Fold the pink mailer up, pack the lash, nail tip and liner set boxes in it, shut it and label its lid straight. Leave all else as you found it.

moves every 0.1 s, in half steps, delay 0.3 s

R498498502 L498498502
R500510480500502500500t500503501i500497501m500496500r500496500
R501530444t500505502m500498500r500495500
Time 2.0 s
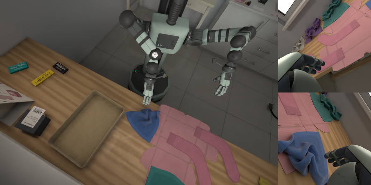C563 R536697346500600499489499401081t513490603i518589604m503590605r489590602e499620420 L638675359500600501511499599080t513510603i518411604m503411605r489410602e682632432

R503544418500504500500t500521504i500488503m500494501
R503548410500506500500t500502500i500498500m500498500r500499500
R502544420t500510502i500495501m500497500
R501536436498504500500t501520500i499490501m500493500
R500534454t500494499i500503500m500500499
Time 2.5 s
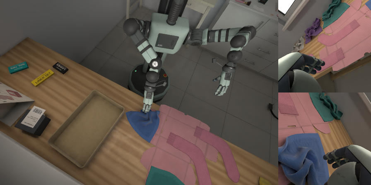C563 R536705331500600500486500401068t513502606i518581607m503585606r490585602e507629410 L638675358500600501511499599080t513510603i518411604m503411605r489410602e682632432

R498538470m500501500
R499540484m500504500
R498542494
R498540500
R498538502
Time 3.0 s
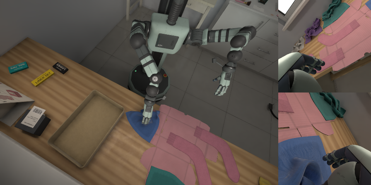C563 R537716319499600500484500401075t512497605i518583606m503584605r490586602e514641403 L638675359500600501511499599080t513510603i518411604m503411605r489410602e682632432

R500526502
R500512502t500507502i499500500m500498500r500497500
Rt501516503i500496501m500496500r500495500
Rt501523503i500491502m500494500
Rt502536500i500483502m500490500
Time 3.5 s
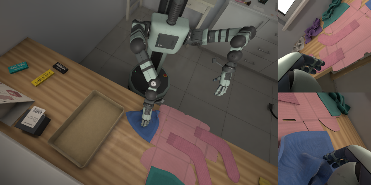C563 R537724318500600500484500401079t512493604i518583606m503584606r490585602e515646401 L638675359500600501511499599080t513510603i518411604m503411605r489410602e682632432

Rt503546493i499477501m500488500
Rt503540490i499480499m500489499r500498500
Rt504534483i500477494m500482497r500496500
Rt506532476i500466485m501469493r500492500
Rt504526480i500468485r500490500
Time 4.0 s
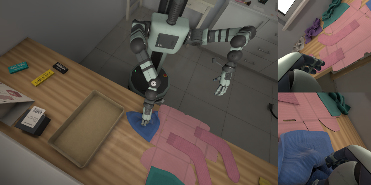C563 R537724319500600500484500401020t513534604i517563608m503571605r490581602e515646401 L638675359500600501511499599080t513510603i518411604m503411605r489410602e682632432

R498500504t504524483m500479495r500489500
Ri500471487r500489500
Rr500489500
Rt504526482m501483493r500488500
Ri501471487r500488500
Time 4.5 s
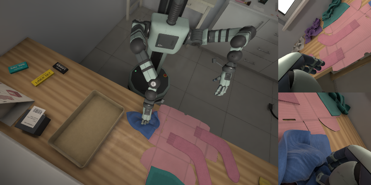C563 R537724318500600500484500401005t515539600i517558606m503556605r490567602e515646401 L638675359500600501511499599080t513510603i518411604m503411605r489410602e682632432

Rr500488500
Rr500491500
Rt504527481m502483493
Ri499470487r500495499
Rm501483493r500495499
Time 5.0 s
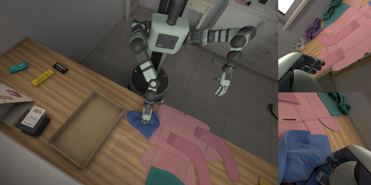C563 R537724318500600500484500401005t515539600i518558606m503555606r489553603e515646401 L638675359500600501511499599080t513510603i518411604m503411605r489410602e682632432

hold
Rm500482492
R498474502t503528480r501496499
R498436502
R496410500
R496404502
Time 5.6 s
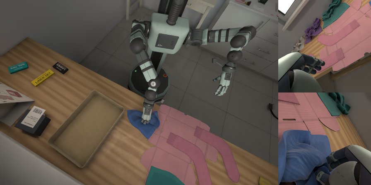C563 R537724319499600500484500401005t516539600i518558606m504554606r489550603e515645401 L638675359500600501511499599080t513510603i518411604m503411605r489410602e682632432

R494406502
R490408501
R482412501498502500500
R472414500496502500500
R464416499494500502500e487480515
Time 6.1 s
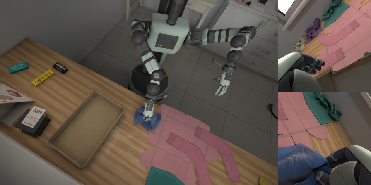C563 R536701318500600500484500401004t516539600i518558606m504554606r489549603e516633407 L638675359500600501511499599080t513510603i518411604m503411605r489410602e682632432

R458416501494500502500e487480515
R456418500494500502500
R458418501494500502500
R472442502494500502500t503528481
R488474501i499469486
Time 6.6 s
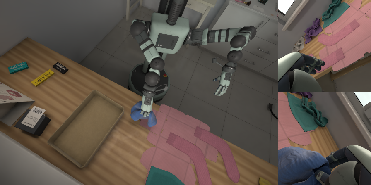C563 R528678318499600496483496401004t516539600i518558606m504554606r489549603e513626412 L638675359500600501511499599080t513510603i518411604m503411605r489410602e682632432

hold
hold
hold
hold
R498498506
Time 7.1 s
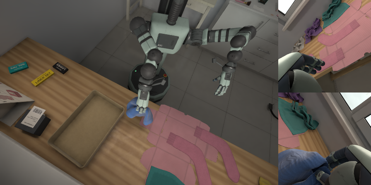C563 R523668317499600493484493402004t516539600i517558606m504554606r489549603e513624413 L638675359500600501511499599080t513510603i518411604m503411605r489410602e682632432

R496498506
R496498506
R498498504
hold
hold
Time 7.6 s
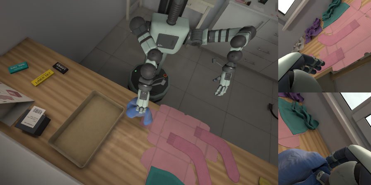C563 R523668318498600493484493402004t516539600i517558606m504554606r489549603e512623414 L638675359500600501511499599080t513510603i518411604m503411605r489410602e682632432

hold
hold
hold
hold
hold
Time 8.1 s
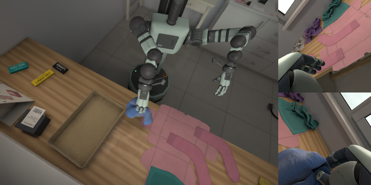C563 R523668318498600493484493402004t516539600i517558606m504554606r489549603e512623414 L638675359500600501511499599080t513510603i518411604m503411605r489410602e682632432

hold
hold
hold
hold
hold
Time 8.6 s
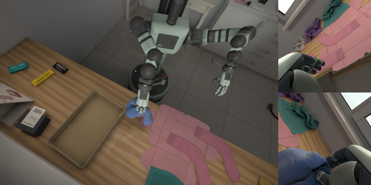C563 R523668318498600493484493402004t516539600i517558606m504554606r489549603e512623414 L638675359500600501511499599080t513510603i518411604m503411605r489410602e682632432

hold
hold
hold
hold
hold
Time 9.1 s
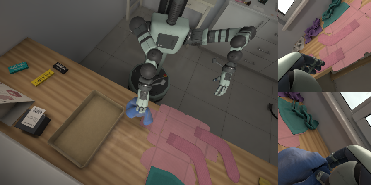C563 R523668318498600493484493402004t516539600i517558606m504554606r489549603e512623414 L638675359500600501511499599080t513510603i518411604m503411605r489410602e682632432

hold
hold
R462484503496500500500
R425468504494500500500
R405462504494500500500
R407464505494500502500
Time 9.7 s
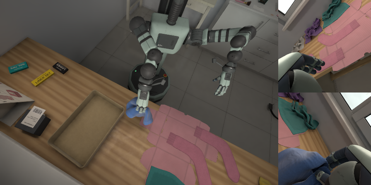C563 R520667318498600492484492402004t516539600i517558606m504554606r489549603e511623414 L638675359500600501511499599080t513510603i518411604m503411605r489410602e682632432

R409468503492500501500
R411472503492500501500
R407484503492500501500
R404494502492500501500
R404498502492500501500
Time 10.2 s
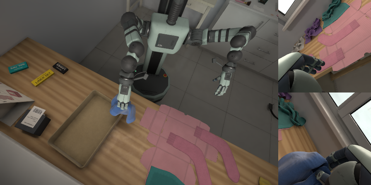C563 R496659318498599486484486402004t516540600i517558606m504554606r489549603e499622419 L638675359500600501511499599080t513510603i518411604m503411605r489410602e682632432

R404500502494500502500
R405500502492502501500
R407502505492502501500
R411508503492500501500
R424520502494500502500
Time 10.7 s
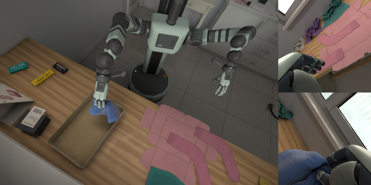C563 R470658317497598480484480403004t516540600i517558607m504555607r489549603e488626420 L638675359500600501511499599080t513510603i518411604m503411605r489410602e682632432

R450544502
R474568502
R492584499498500500500
R500590500
R502594500e470538500
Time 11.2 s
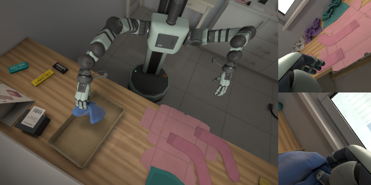C563 R453668317496597477484476404004t516540600i517558607m504555607r489549603e480633420 L638675359500600501511499599080t513510603i518411604m503411605r489410602e682632432

R502592500e474542496
R502578502
R504564502500500500500
R506556502
R506556502502500500500
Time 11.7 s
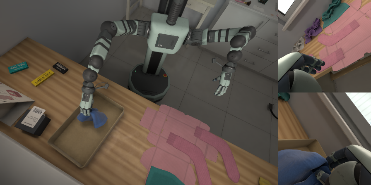C563 R453692317496597476484476404004t516540600i517558607m504555607r489549603e472641421 L638675359500600501511499599080t513510603i518411604m503411605r489410602e682632432

R504556500
R504556500502500500500
R504558502
R504554502502500498500t503527482
R504534502t501515491i500478492m499490495r500503500
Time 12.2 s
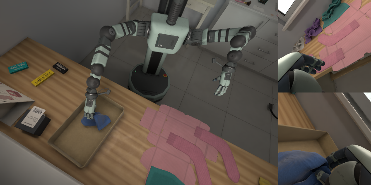C563 R454708317496598478484478404004t516540600i517558607m504555607r489549603e471647419 L638675359500600501511499599080t513510603i518411604m503411605r489410602e682632432

Rt498490502i500497498m499505498r500512500
Rt497471505i500511499m499515499r500516499
R500496504t496467504i499513499m500516499r500519499
Rt497469501i499515499m500514499
Rt499487500i500507500m500505500
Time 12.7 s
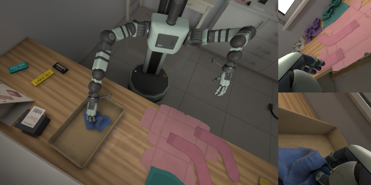C563 R455715317497598479484479404016t515531602i518559606m503560605r489558603e471651417 L638675359500600501511499599080t513510603i518411604m503411605r489410602e682632432

Rt500498500i500501500
R502494502t500500501i500502500m500502500r500504500
R504468506t500496500i500505500m500506500r500507500
R505438510t500492500i500509500m500509500r500509500
R505424512
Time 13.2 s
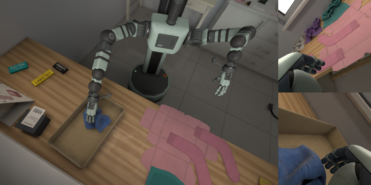C563 R455715317497598479484479404054t512506605i517572605m503572606r489572603e471651417 L638675359500600501511499599080t513510603i518411604m503411605r489410602e682632432

R505424512
R505426512
R505432512
R503456508
hold
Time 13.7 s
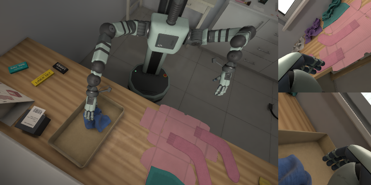C563 R456697319497598479484479404070t512498605i518581606m503581606r489580603e472641422 L638675359500600501511499599080t513510603i518411604m503411605r489410602e682632432

R500498502
hold
hold
hold
hold
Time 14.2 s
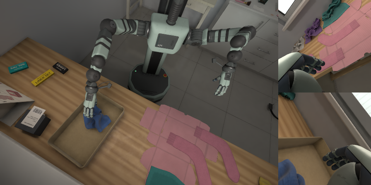C563 R457691320497598479484479404071t512498605i518581606m503581606r489580603e472638423 L638675359500600501511499599080t513510603i518411604m503411605r489410602e682632432

R502498502
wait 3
R500492502 L500494502
R500480502e498490496 L500482502e498482498
R500464502e498474496 L500466502e500466498
R500452502e500460496 L500452504e498454498
R500446504e504456496 L502446504e496450498
R502448502e504456496 L502446502e496452498
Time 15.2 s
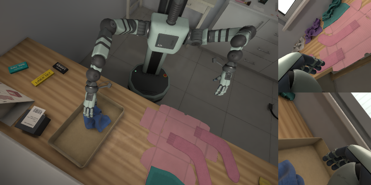C563 R457688320497598479484479404071t512498605i518581606m503581606r489580603e472635423 L638672359500600501511499599080t513510603i518411604m503411605r489410602e682629432

R502456502e502460496 L500456502e498456498
R500462502e502462496 L500462502e498458496
R500470502e500466496 L500470502e502464496
Le502480496
hold
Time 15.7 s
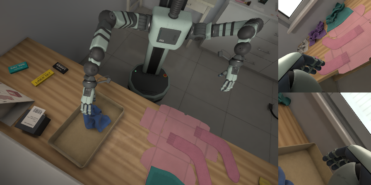C563 R457676320497598479484479404071t512498605i518581606m503581606r489580603e472623423 L638659359500600501511499599080t513510603i518411604m503411605r489410602e682616433

hold
R500496502
hold
B500501499
B503507492
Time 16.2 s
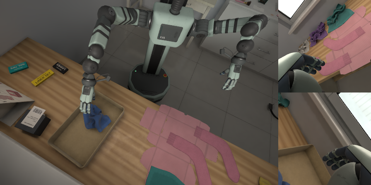C563 R457673320497598479484479404071t512498605i518581606m503581606r489580603e472620423 L638657359500600501511499599080t513510603i518411604m503411605r489410602e682614432

B507519479
R504498500500500502500 B512532465
B517543453
B521552444
B522556439
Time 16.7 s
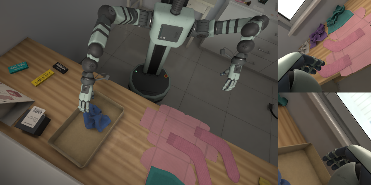C563 R454673323497598479480479404071t512498605i518581606m503581606r489580603e476620425 L636656354501600501515499599080t513510603i518411604m503411605r489410602e686614423

B523556438
B522553441
B519547447
B514537458
B510525472
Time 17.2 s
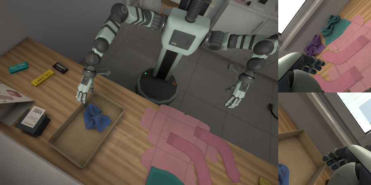C563 R450673335491598481460479411071t512498605i518581606m503581606r489580603e492620432 L635657327500600501536499593080t513510603i518411604m503411605r489410602e697614383

B505512487
hold
hold
hold
hold
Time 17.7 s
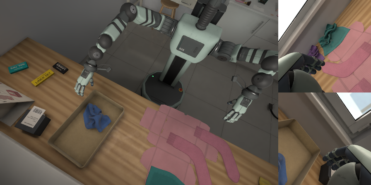C563 R448673342489598482450479416071t512498605i518581606m503581606r489580603e499620434 L631657313500600501546499589080t513510603i518411604m503411605r489410602e699614367

hold
hold
hold
hold
R502500500
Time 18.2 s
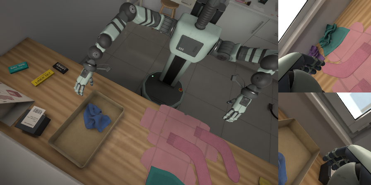C563 R448673343489598482450479416071t512498605i518581606m503581606r489580603e499620434 L631657314501600501546499589080t513510603i518411604m503411605r489410602e699614367

R513504485498496504500
R536512457495488512500
R564522423491480517500e509520463
R599532396484474523500e510532451
R630538380476470524500e515540443
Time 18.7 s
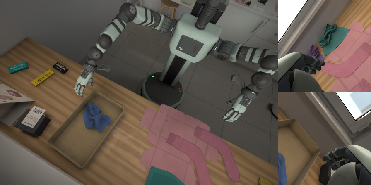C563 R450674340487597480453477415071t512498605i517581606m503581606r489580603e500620432 L631657314501600501546499589080t513510603i518411604m503411605r489410602e699614367

R662540379470468520500e519548437
R684538388465472513500e521558438
R692532411463478507500e525560440
R684526435464484499500e526564446
R662516459466490493500e526560454
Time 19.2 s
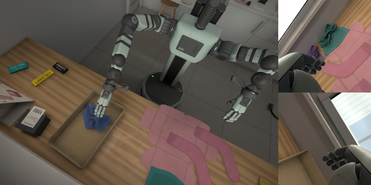C563 R482683310477588458481454413071t512498605i517581605m503581605r489580603e504631417 L631657314501600501546499589080t513510603i518411604m503411605r489410602e699614367

R628510478473496490500e525548464
R593504491481500490500e520538474
R554502498491500493500e513526483
R522500502496500498500e504510496
hold
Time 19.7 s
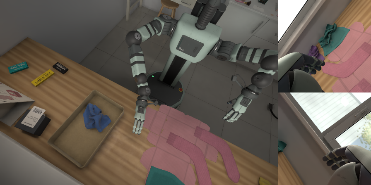C563 R525688295485573433488431428071t512498605i517581605m503581605r489580603e510644407 L631657314500600501546499589080t513510603i518411604m503411605r489410602e699614367

hold
hold
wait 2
R498498504
R496498504
hold
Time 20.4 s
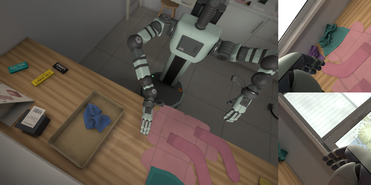C563 R530688295486571431486429430071t512498605i517581605m503581605r489580603e511645406 L631657314501600501546499589080t513510603i518411604m503411605r489410602e699614367

hold
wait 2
L494500500500502502500
L485504493502504504500
L473506486501508508500
L462510479503512512500
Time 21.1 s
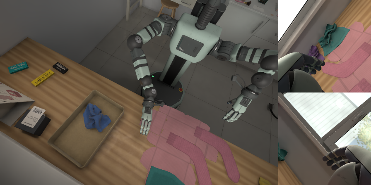C563 R529688295486571431486429430071t512498605i517581605m503581605r489580603e510645406 L630657314500600501547499588080t513510603i518411604m503411605r489410602e699614367

L454512470503514516500
L449516462500514520500e482524468
L446518453498516522500e481532464
L444522445498516526500e481536462
L447526438496514528500e479540462
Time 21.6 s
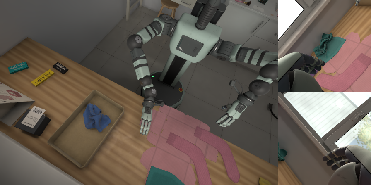C563 R529688295486571431486429430071t512498605i517581605m503581605r489580603e510645406 L620660306488599504556504583080t513510603i518411604m503411605r489410602e695617362

L454530428492512529500e481546464
L464534423488508529500e481550466
L475538418484506529500e482554468
L489546415480502526500e484560471
L505552414476498522500e484566473
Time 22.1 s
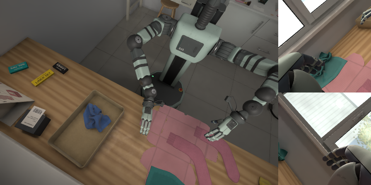C563 R529688295486571431486429430071t512498605i517581605m503581605r489580603e510645406 L606668288464593502562522575080t513510603i518411604m503410605r489410602e690628352

L519556417474496520500
L532560422473494516500
L544562431471492512500
L553560442469490508500e495566492
L558558453472490504500e496564498
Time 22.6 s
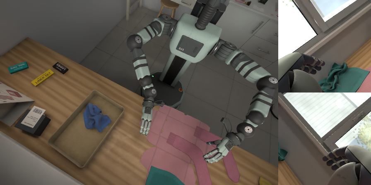C563 R529688295486571431486429430071t512498605i517581605m503581605r489580603e510645406 L607682264447583483555549568080t513510603i518411604m503410605r489410602e687644346

L561554463474490500500e498554502
L556546474474490498500e498548502
L552540482478490496500
L545532488482492495500
L535522493486496495500
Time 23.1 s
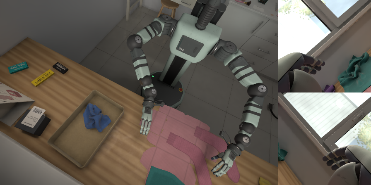C563 R529688295486571431486429430071t512498605i517581605m503581605r489580603e510645406 L622697250448574459548566558080t513510603i518411604m503410605r489410602e687658346

L522516498490496497500
L512508501
hold
hold
hold
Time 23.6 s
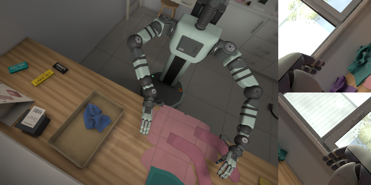C563 R529688295486571431486429430071t512498605i517581605m503581605r489580603e510645406 L631703247452571448548571552080t513510603i518411604m503410605r489410602e687664347

hold
L498496504
L498494506
hold
L500496506
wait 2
R500510504t500501500i500499500m500499500 L502504504t500499500i500501500m500501500r500501500
